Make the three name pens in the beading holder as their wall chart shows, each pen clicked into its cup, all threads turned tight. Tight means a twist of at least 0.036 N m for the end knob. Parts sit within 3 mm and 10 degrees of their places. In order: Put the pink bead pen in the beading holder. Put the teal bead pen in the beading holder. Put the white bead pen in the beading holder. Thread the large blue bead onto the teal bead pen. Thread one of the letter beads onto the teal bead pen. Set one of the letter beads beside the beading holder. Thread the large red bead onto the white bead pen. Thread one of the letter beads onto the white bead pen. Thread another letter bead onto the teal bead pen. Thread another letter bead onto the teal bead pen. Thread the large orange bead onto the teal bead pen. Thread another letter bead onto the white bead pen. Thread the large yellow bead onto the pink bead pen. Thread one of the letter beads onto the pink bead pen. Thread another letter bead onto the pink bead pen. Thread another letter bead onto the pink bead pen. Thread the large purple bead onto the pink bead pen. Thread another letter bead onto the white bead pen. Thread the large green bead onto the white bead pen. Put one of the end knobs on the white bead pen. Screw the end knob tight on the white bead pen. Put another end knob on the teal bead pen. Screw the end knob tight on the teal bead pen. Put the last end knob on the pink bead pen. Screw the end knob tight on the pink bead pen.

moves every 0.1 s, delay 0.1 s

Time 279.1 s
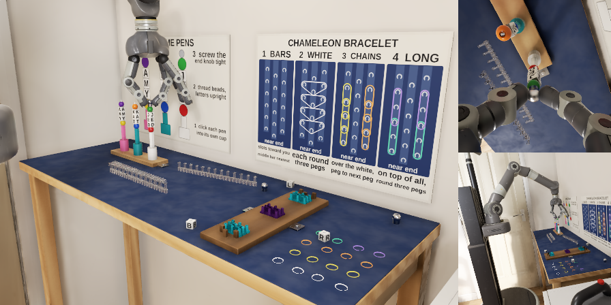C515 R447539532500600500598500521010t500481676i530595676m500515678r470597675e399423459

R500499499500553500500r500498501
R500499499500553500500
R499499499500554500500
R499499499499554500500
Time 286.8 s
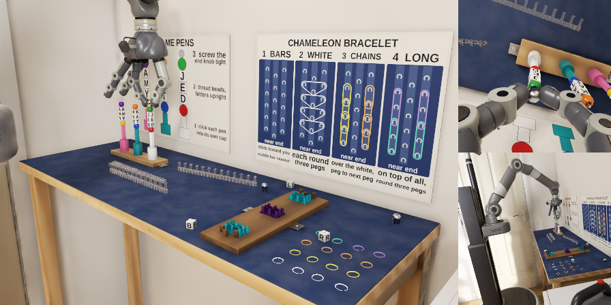C515 R446539532500600500418500557010t500482676i530619662m500515678r470619662e413422453

R501499500500553500500i500492506r500492506e484500507
R501500500500552500500i500492505r500492505
R500500500500552499500i500492505r500492505
R501499499500553500500i500492505r500492505
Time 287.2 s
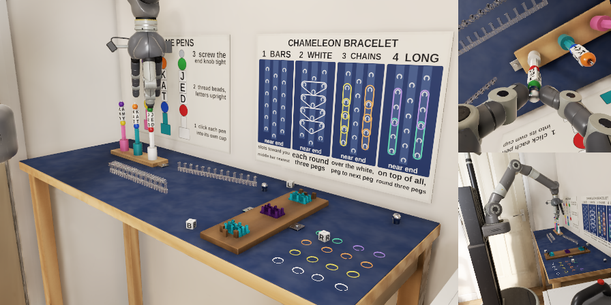C515 R446539532499600500484500599010t500482676i530610669m500515678r470610669e407422456

R501500499500553500500i500492505r500492505
R501500500500552500500
R500499499500552500500
R501500499500552500500
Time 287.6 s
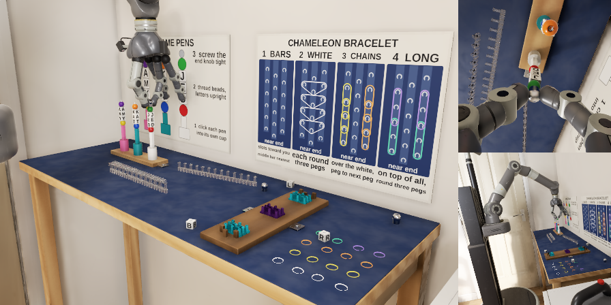C515 R447539532500600500561500579010t500482676i530600674m500515678r470601674e401423458

R501500499500552500500
R500499499500553500500e482506509
R500500499500553500500
R500500499500552500500
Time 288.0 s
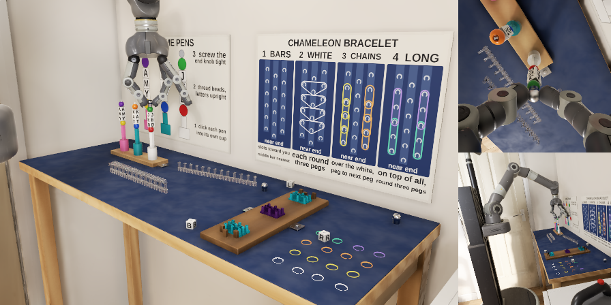C515 R447539532500600500600500509010t500482676i530599675m500515678r470599675e394425461

R500499498500552500500
R500499499500553500500
R499500499500552500500
R499500499500552500500
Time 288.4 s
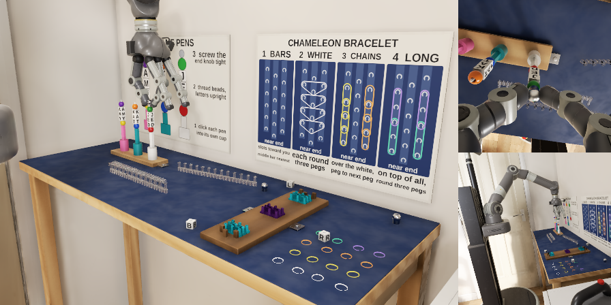C515 R447539532500600501575500434010t500482676i530599675m500514678r470599675e387428465

R499500499500552500500
R499499499500552500500e479517513
R499499499499553500500
R499500500500553500500
